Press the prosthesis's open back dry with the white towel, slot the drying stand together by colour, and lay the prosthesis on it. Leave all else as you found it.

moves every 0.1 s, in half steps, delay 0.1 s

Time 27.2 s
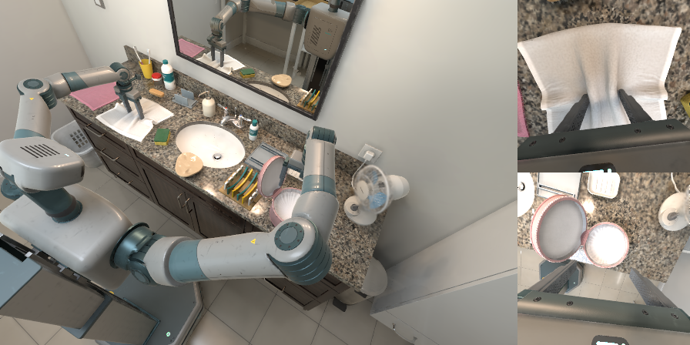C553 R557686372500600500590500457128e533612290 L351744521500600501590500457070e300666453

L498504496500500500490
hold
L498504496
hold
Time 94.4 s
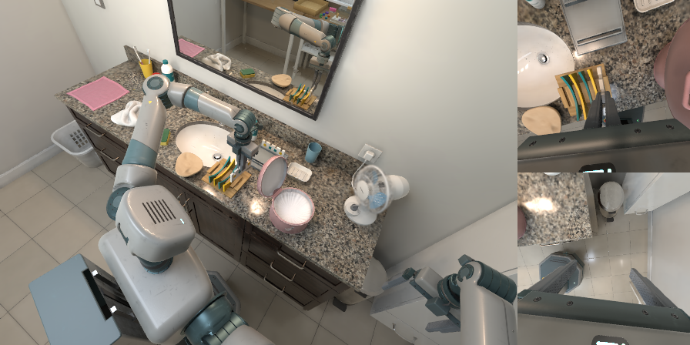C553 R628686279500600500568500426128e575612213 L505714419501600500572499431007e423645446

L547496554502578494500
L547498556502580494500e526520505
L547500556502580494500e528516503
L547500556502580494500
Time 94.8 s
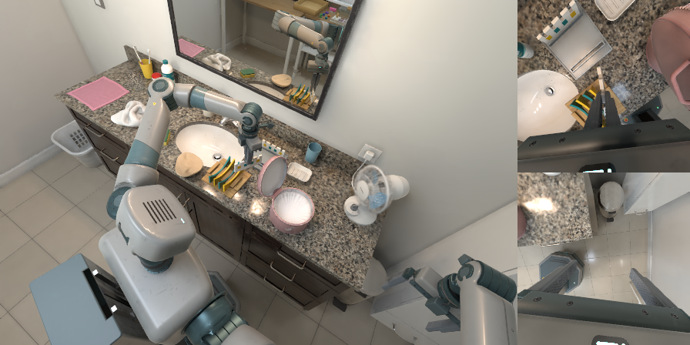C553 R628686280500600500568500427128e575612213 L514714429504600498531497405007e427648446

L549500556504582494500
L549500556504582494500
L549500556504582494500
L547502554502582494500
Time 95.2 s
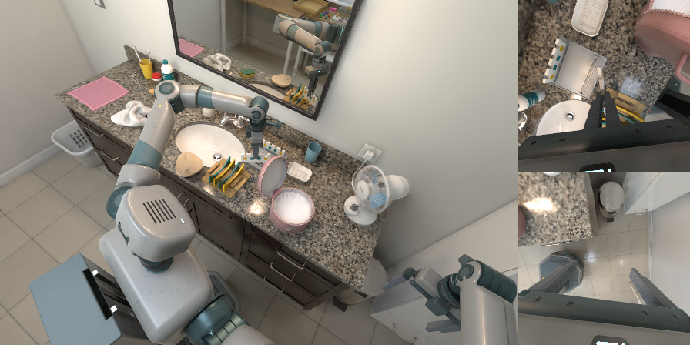C553 R628686280500600500568500427128e575612212 L523714438506600497486498401007e433652447

L542506552502578494500e540518498
L536516544502568494500
L530528537502554496500
L519544523502534496500
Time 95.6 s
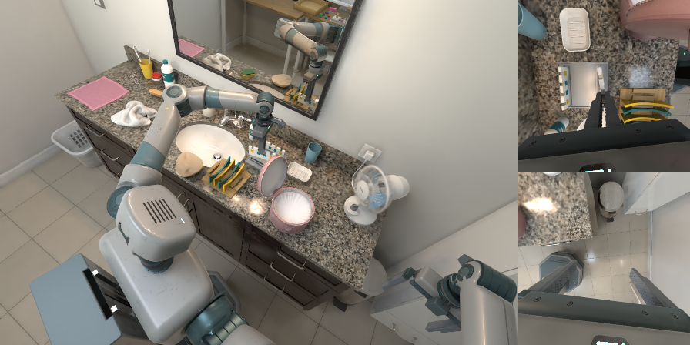C553 R628686280500600500568500427128e575612212 L529717445506600495451499413007e438655446

L511554514
L502558506
L498552500
L498536500
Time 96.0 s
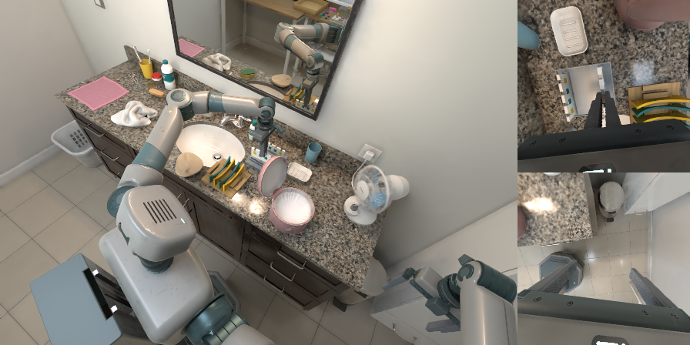C553 R628686280500600500568500427128e575612212 L530725446507600495447500415007e439660447

L498518500
hold
hold
hold
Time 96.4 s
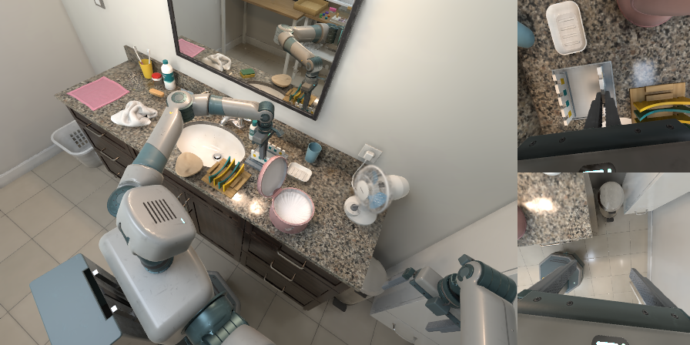C553 R628686280500600500568500427128e575612212 L530728446507600495447500415007e439661448

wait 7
L496500502502502502500
L494504502
L496510502
L496512500
L494512502
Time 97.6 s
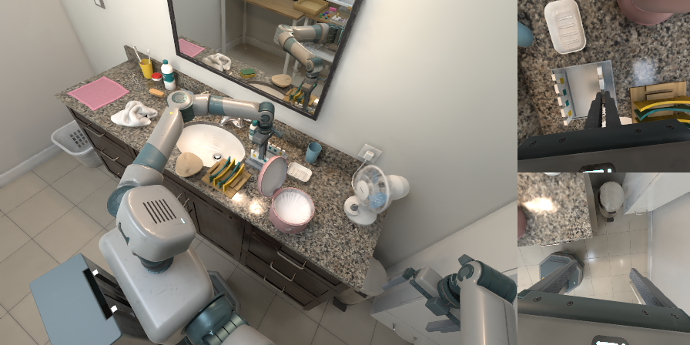C553 R628686280500600500568500427128e575612212 L529729447506600496446500416007e440662448

L492510502
L494508502502500502500
L496508502504500504500
L498508500504500508500
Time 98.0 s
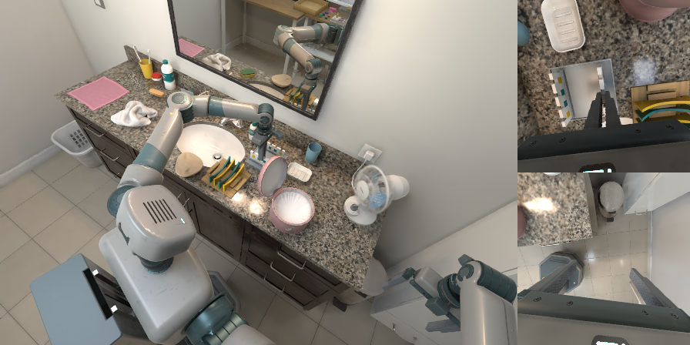C553 R628686280500600500568500426128e575612212 L529731447506600497446500416007e440663448

L500508500504500508500
L500508500504500508500
L500508498504500506500
L500508498504500504500e518494495
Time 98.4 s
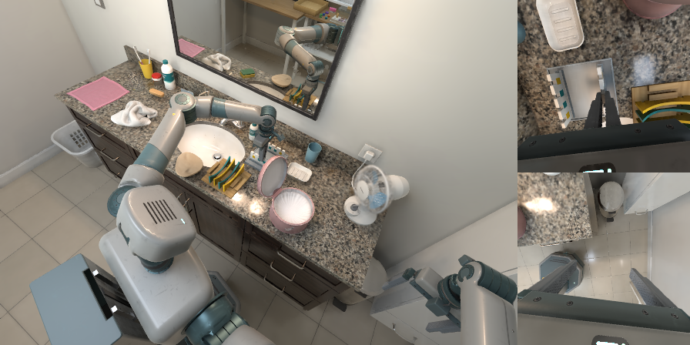C553 R628686279500600500568500426128e575612212 L529732447502600499446500416007e443663447

L500506498
L500504500502500502500
hold
L498500500
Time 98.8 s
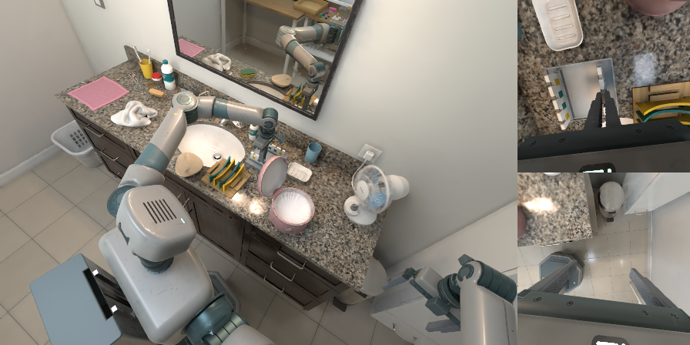C553 R628686280500600500568500427128e575612212 L530734447500600500447500415007e444662446

hold
hold
L498498500500500500513
hold
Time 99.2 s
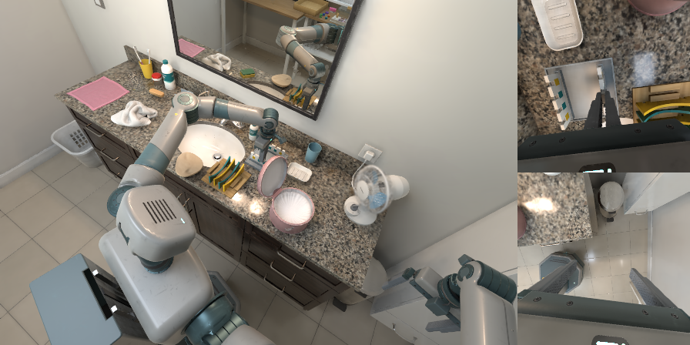C553 R628686280500600500568500427128e575612212 L530734447500600500447500415020e444662446

hold
hold
L498492498
L498474498
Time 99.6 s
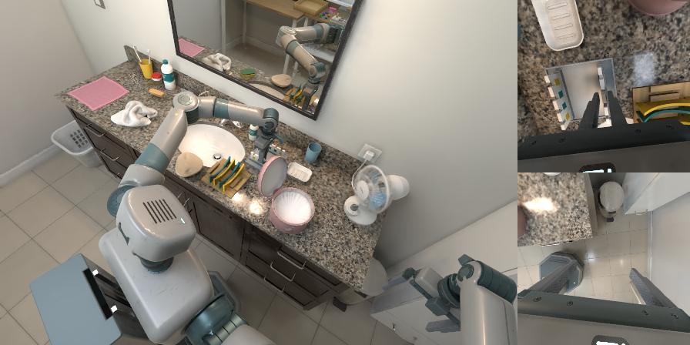C553 R628686280500600500568500426128e575612212 L530733447499600500447500415020e445662446

L494454496500498500500
L486438491500488500500
L475436481500472500500
L460452468500452498500
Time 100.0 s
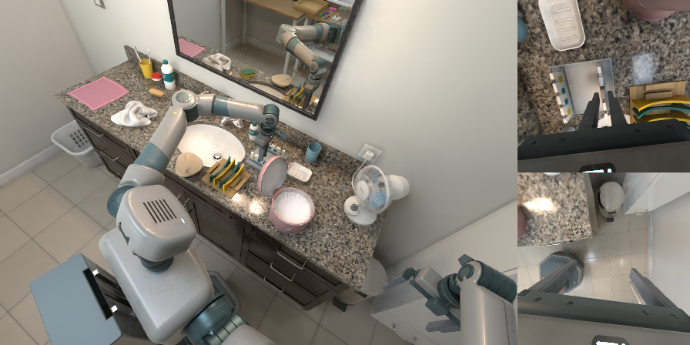C553 R628686280500600500568500427128e575612212 L528726446499600500452500412020e443658446

L448474458500434500500e458478504
L440490453500424500500e452480504
L438498449500418500500
L436500449498418500500
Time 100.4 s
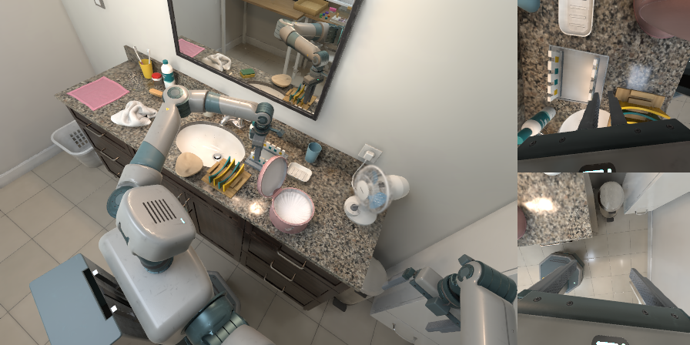C553 R628686280500600500568500426128e575612212 L520722439500600501488501401020e435654447

L436502447498418500500
L436500447498416500500
L436500447500416500500
L436500447498416500500e454488500
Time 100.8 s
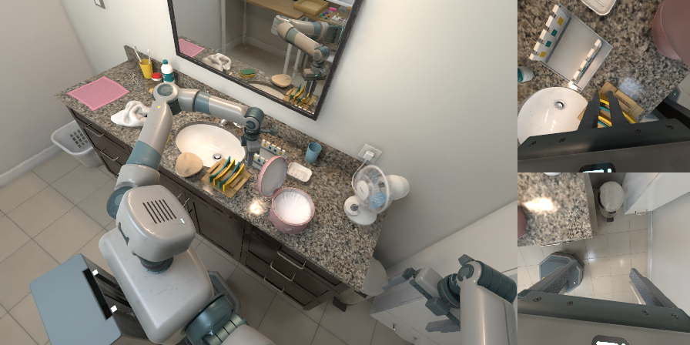C553 R628686280500600500568500427128e575612213 L510723430500600501534501406020e427653448

L436502447498416500497
L436502449498418500500
L442506453498422500500
L452514462498440500500
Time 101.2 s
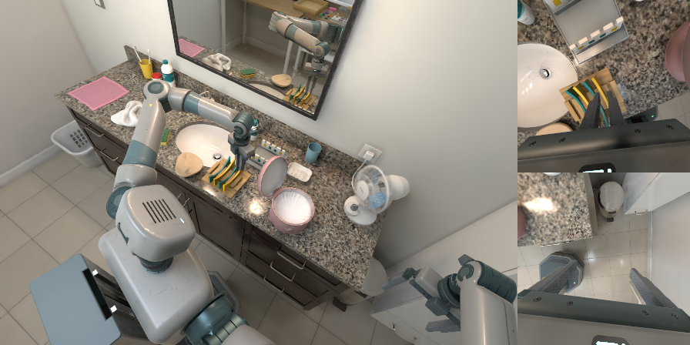C553 R628686280500600500568500427128e575612213 L500723422500600501572500431017e419652448

L467520473498460500500
L479516485500478502500
hold
L496502496500496500500
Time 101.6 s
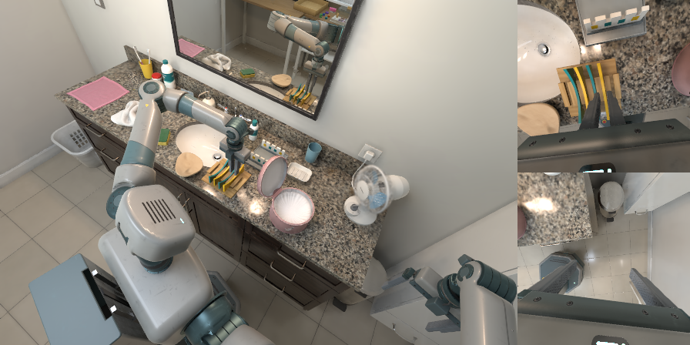C553 R628686280500600500568500426128e575612213 L496726419500600501583501445017e416652448

hold
hold
hold
L498514500
L500530498500498500500
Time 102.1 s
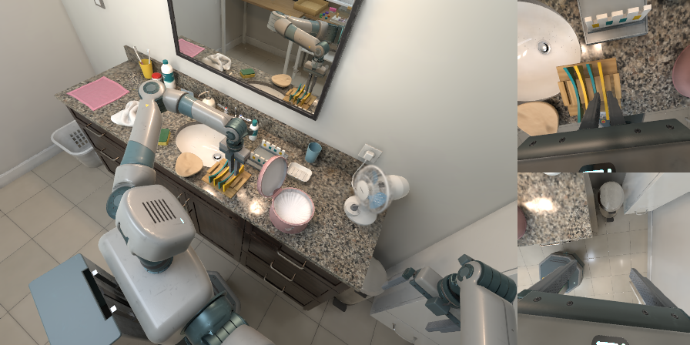C553 R628686280500600500568500427128e575612213 L496727419500600500584500445017e416653448

L498548498e510518504
L498560498
L498562500
L498554498
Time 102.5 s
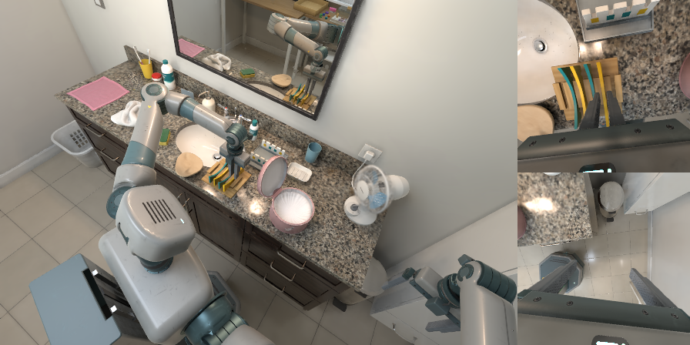C553 R628686280500600500568500427128e575612213 L496737419500600500584500446017e417656449

L498536500
L498518498
hold
L498500498500500500483
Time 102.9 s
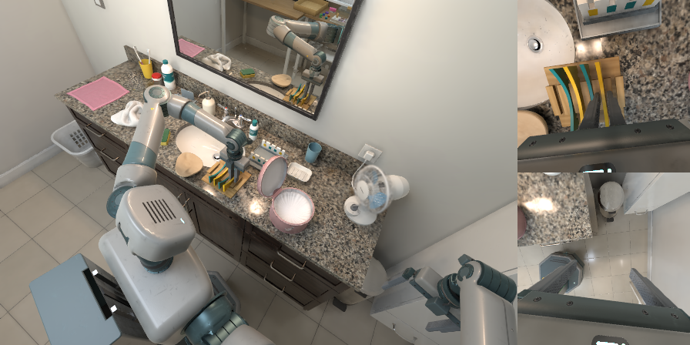C553 R628686280500600500568500427128e575612213 L496740419500600500584500446017e418659449

hold
hold
hold
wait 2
L498486500
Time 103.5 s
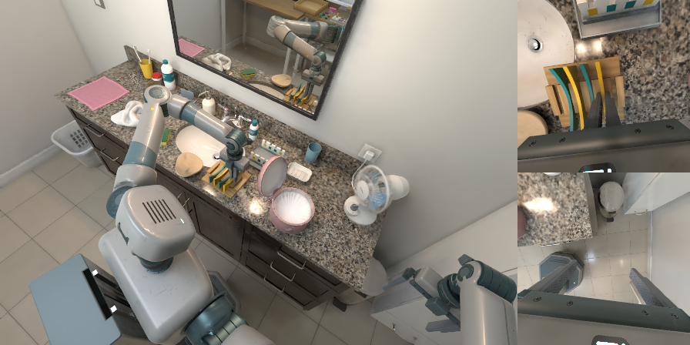C553 R628686280500600500568500427128e575612213 L496740419500600500584500446007e418659449

L498468500
L498440500
L500416502
L514400509e504450490
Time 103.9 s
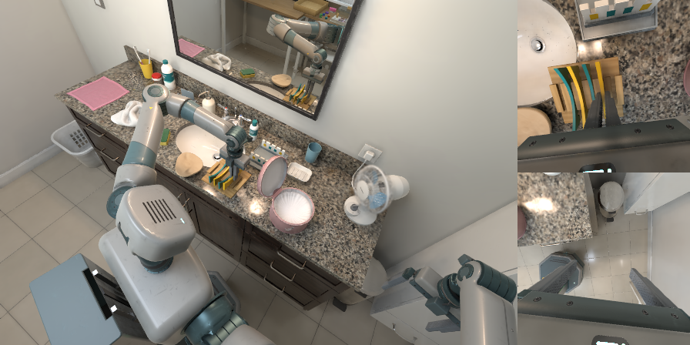C553 R628686280500600500568500427128e575612213 L496731419500600500584500446007e417656448

L531400521e520450489
L562424541e548464492
L589456558e576478493
L607482569e592492494
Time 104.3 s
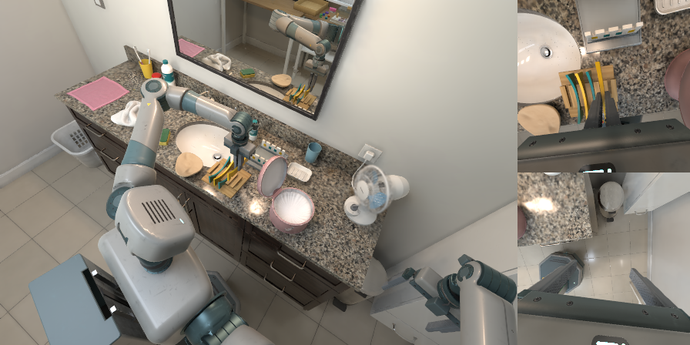C553 R628686279500600500568500426128e575612213 L507719426499600499584500446007e423649447

L616494575e600500491
L618498577502498498500e602508489
L618498577e605512485
L616498577e611510479
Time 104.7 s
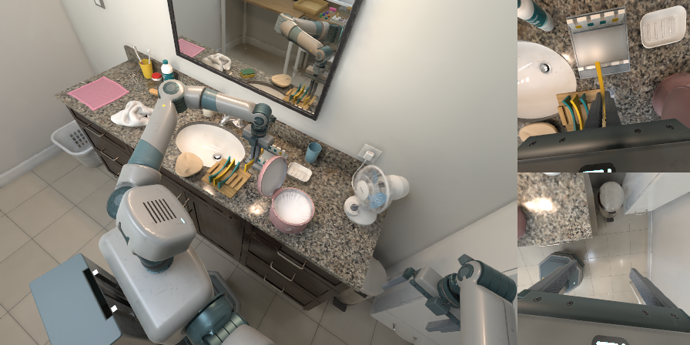C553 R628686280500600500568500427128e575612213 L526719438499600499584500446007e439649445

L616500577e615512473
L609504573e615516469
L599512566
L570522549
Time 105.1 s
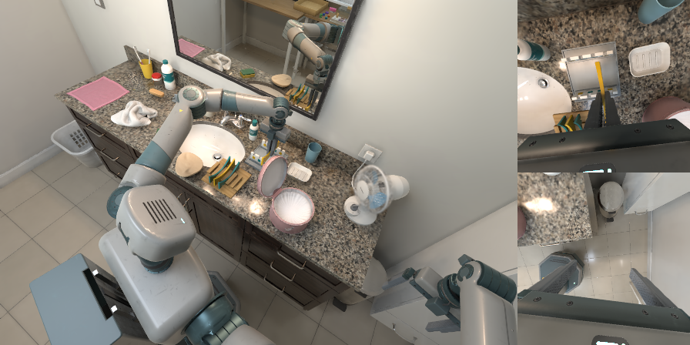C553 R628686280500600500568500427128e575612212 L542719448499600499585500447007e457651440

L543530530
L519526515
hold
hold
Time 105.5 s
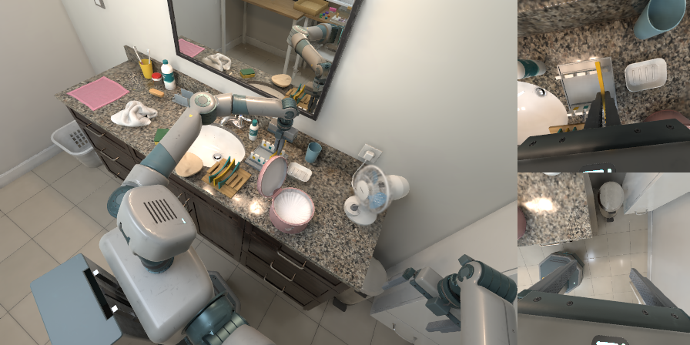C553 R628686280500600500568500427128e575612212 L547724452500600500585500447007e463655439

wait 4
L496498500
hold
hold
hold
L496500500
L494504498498498498500
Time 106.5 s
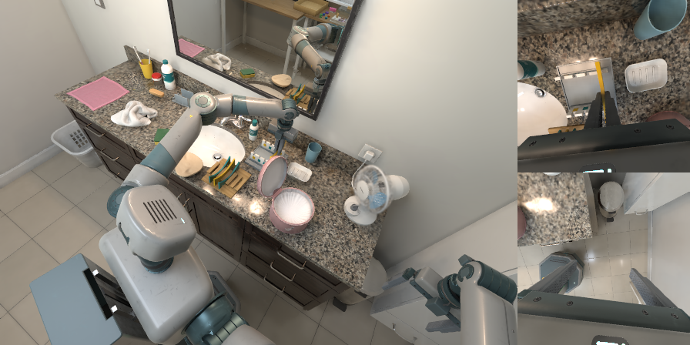C553 R628686279500600500568500427128e575612212 L547724452500600500585500447007e463655439

L494508498
L494512498
L496512498
L496514498
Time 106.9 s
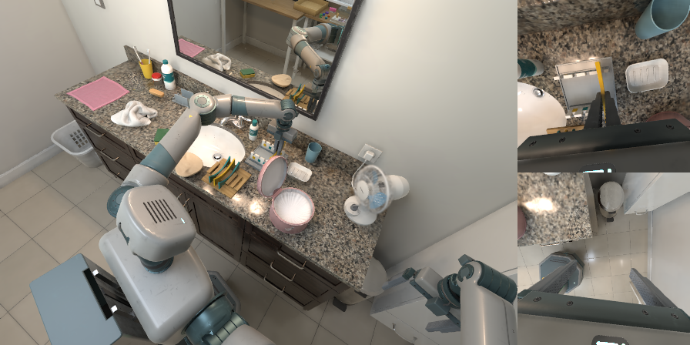C553 R628686280500600500568500427128e575612212 L547726452500600499585499447007e462656440

L498514498
L498514500
L498514500
L496514500
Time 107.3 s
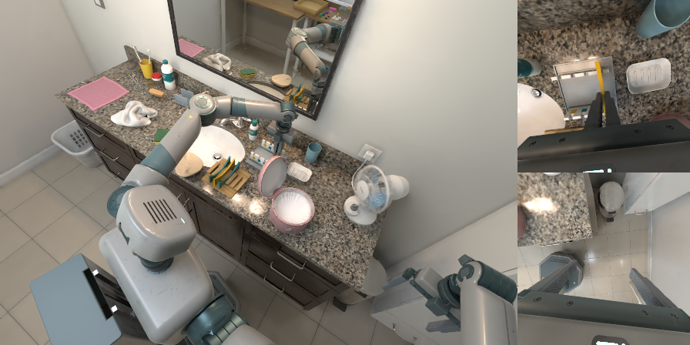C553 R628686279500600500568500427128e575612212 L547729451500600499585499447007e462657440

L496514500
L496512500
L498512500
L498512500
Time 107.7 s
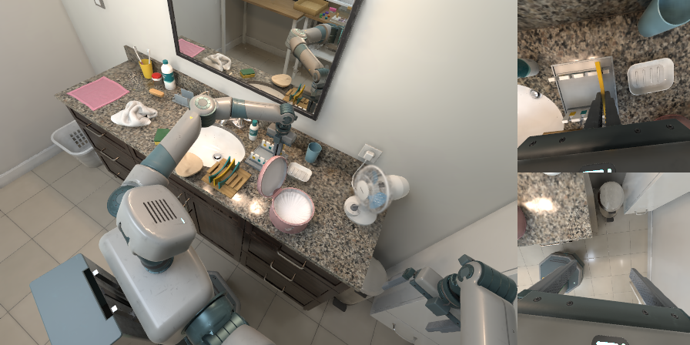C553 R628686279500600500568500427128e575612212 L547731451500600499585499447007e462659440

L498510498
L496506498
hold
L496500500
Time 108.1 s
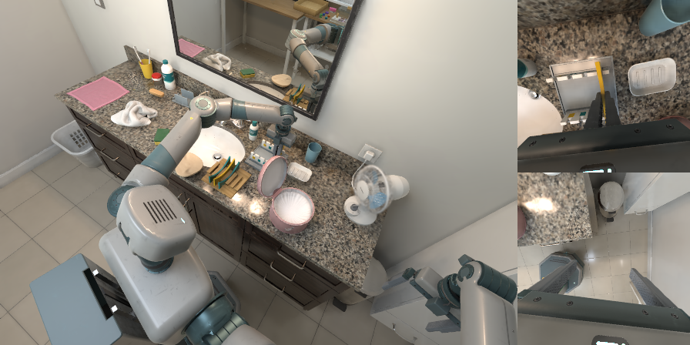C553 R628686279500600500568500427128e575612212 L547732451501600499585499447007e462659440

hold
hold
hold
L498500500500500500513
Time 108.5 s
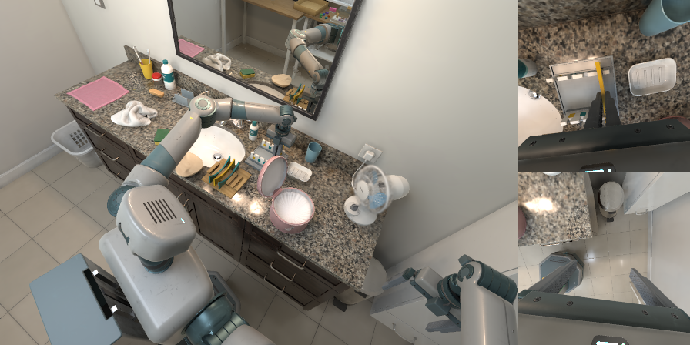C553 R628686279500600500568500427128e575612212 L547732451501600499585499447007e462660440

hold
hold
hold
L496494498
L496480498
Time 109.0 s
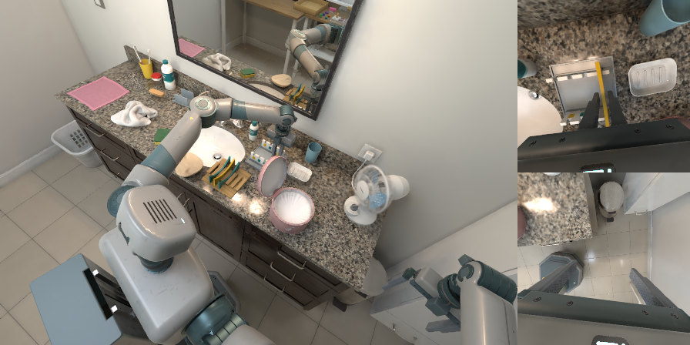C553 R628686279500600500568500427128e575612212 L547733452500600499585499447020e462660440

L496458500e504478494
L496430500e506462490
L492410498e500456490
L465418486e472456501
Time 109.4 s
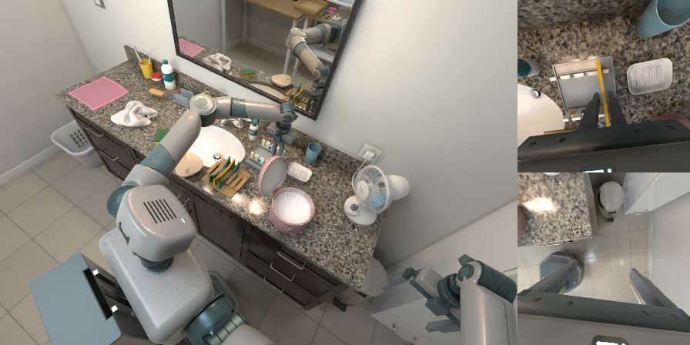C553 R628686280500600500568500427128e575612212 L547724452501600499585499447020e462654439

L433440471e437464515
L402474458e405476526
L382498451
L371512448
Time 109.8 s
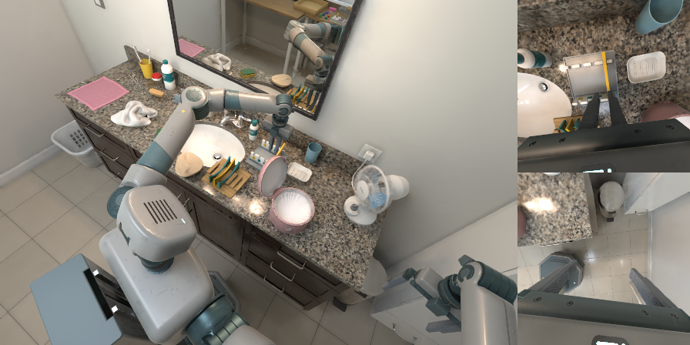C553 R628686279500600500568500427128e575612212 L537717447501600500585499447020e448649443

L369520444498502500500
L367522442
L367522442498502502500e385512515
L369522444e388510509
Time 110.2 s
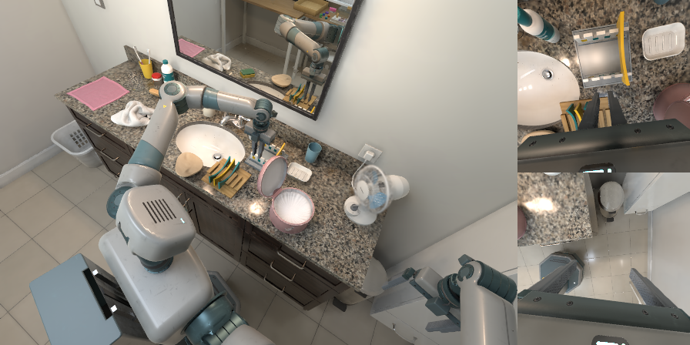C553 R628686280500600500568500426128e575612212 L514720438501600500584499446020e428651447

L375524446500502502500e396512505
L400528457
L431532469
L461526482
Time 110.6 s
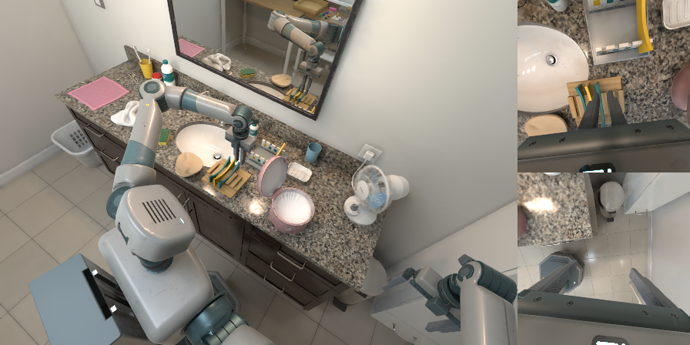C553 R628686279500600500568500426128e575612213 L497724430501600501584499446020e413653448

hold
hold
hold
L496498498
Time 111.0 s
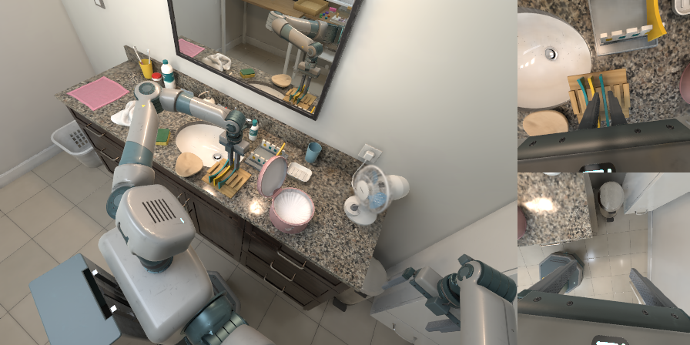C553 R628686280500600500568500427128e575612213 L495727429500600500584500446020e412654448

hold
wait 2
L498512502
L496528502
L496550502
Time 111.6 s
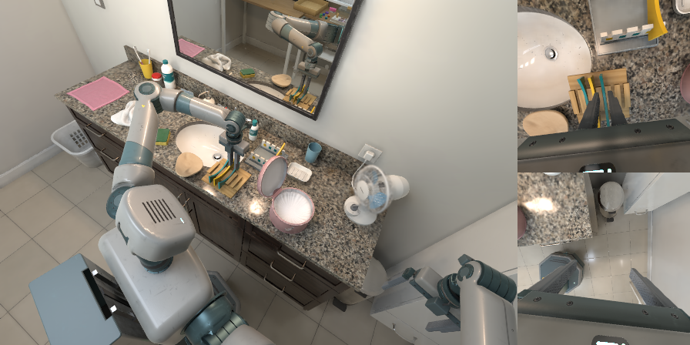C553 R628686280500600500568500427128e575612213 L495728430500600500584500446020e411655448

L496562502
L498562500
L498554500
L500534498500502500500
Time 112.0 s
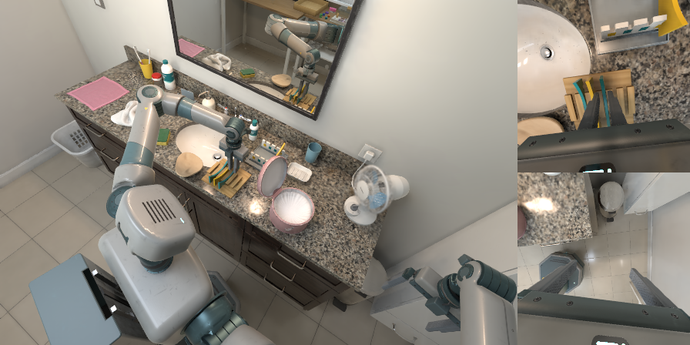C553 R628686280500600500568500426128e575612213 L495739430500600500584500446020e412660449

L498518498
hold
L498500500500500500480
hold
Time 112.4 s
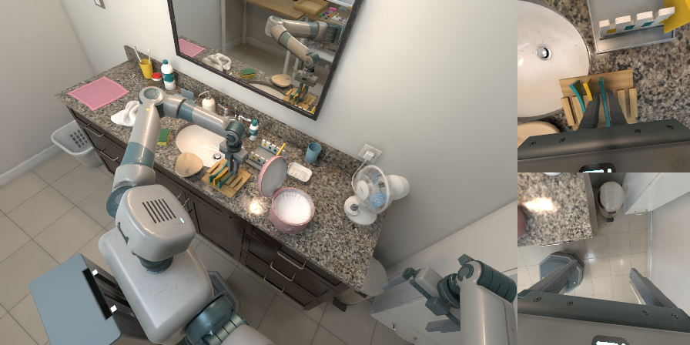C553 R628686280500600500568500427128e575612213 L495740430500600500584500445012e412661449

hold
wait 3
L498486498e502486498
L498468498
L498440498
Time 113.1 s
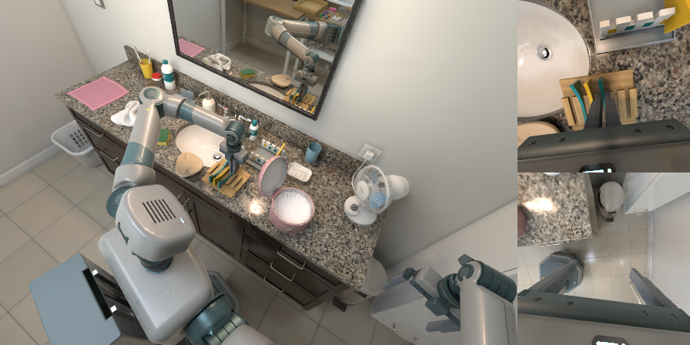C553 R628686280500600500568500426128e575612213 L495740430500600500584500445007e412659449

L500416500
L512398509
L531394521
L560416541e556460493
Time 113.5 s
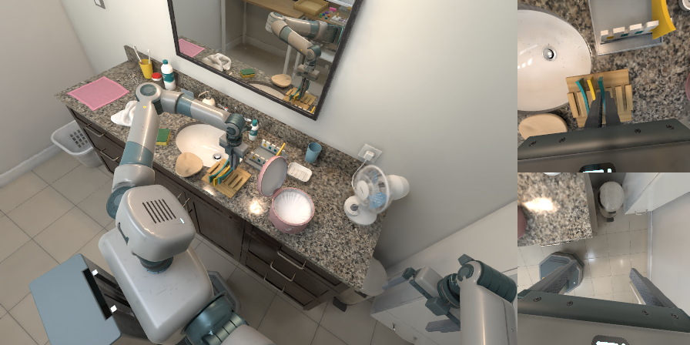C553 R628686280500600500568500427128e575612213 L496726431500600500584500445007e413653448

L587444558500498500500e582470494
L605470571e600480493
L614480575
L616484577
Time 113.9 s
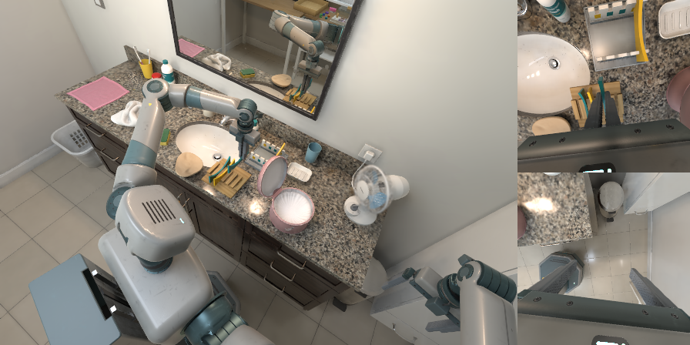C553 R628686280500600500568500426128e575612213 L512717441499600499584500446007e427649447

L614484579502498498500
L614484579
L614486579e629506470
L607492573e627506464
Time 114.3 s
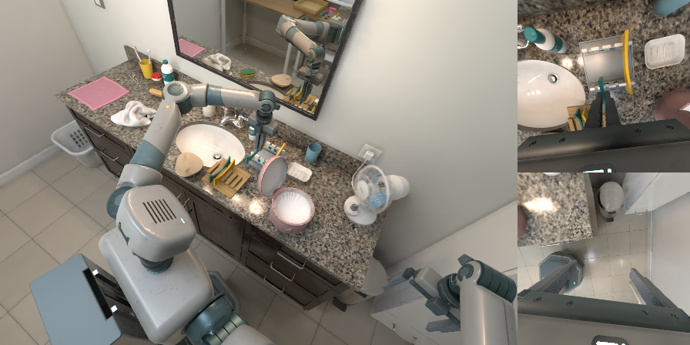C553 R628686280500600500568500427128e575612212 L528715452499600498585500447007e446650444

L595504566
L568524547
L541542530
L519552515
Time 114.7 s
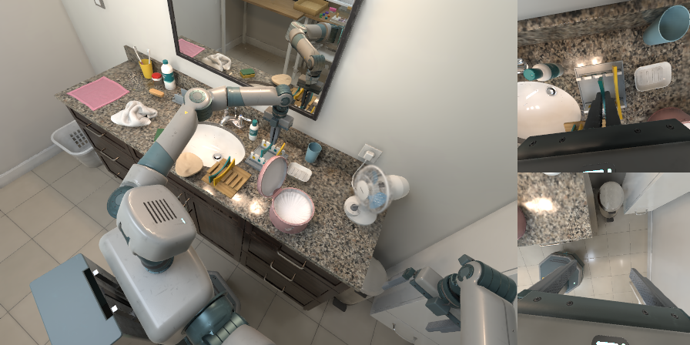C553 R628686279500600500568500427128e575612212 L543716462499600499585500447007e462653439

L504550508
L500536502
hold
hold
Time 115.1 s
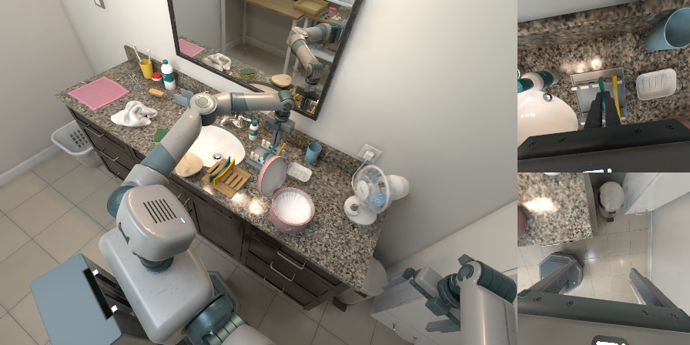C553 R628686280500600500568500427128e575612212 L545724463500600499585500447007e463656439

hold
hold
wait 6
L496500500502498500500
L496504498502498502500
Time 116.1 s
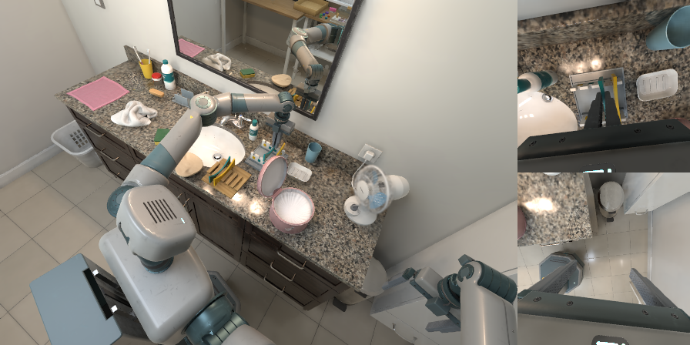C553 R628686279500600500568500427128e575612212 L545724463500600500585500447007e463657439

L494508498502498504500
L496512498
L496514500
L496514500
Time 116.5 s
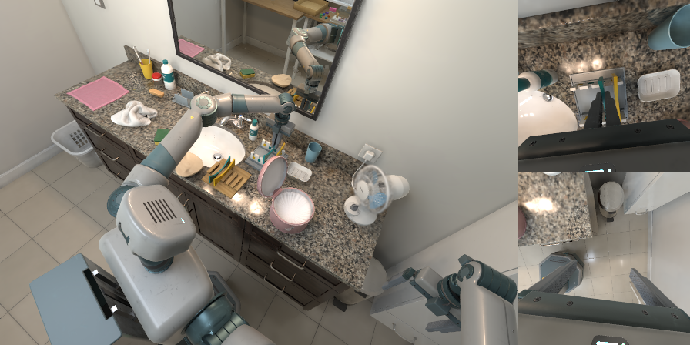C553 R628686279500600500568500427128e575612212 L545726463498600501585502448007e464657439

L496512500
L496512500
L498512500
L498514500
